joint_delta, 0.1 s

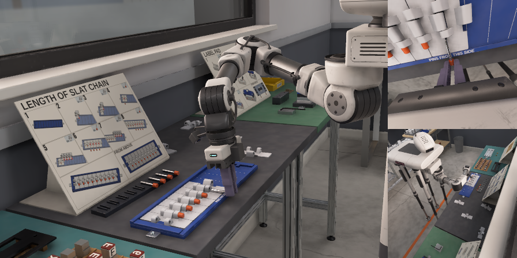R joints 29 105 -91 135 -71 77 102, 472 214 26, -15 0 -99, 1 -100 0, 10. Torso joints 617. Base. Camera 39 1139 477, 48 -83 -28, -87 -48 -5

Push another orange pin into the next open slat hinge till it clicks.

R502498497488499503487491 B500500500
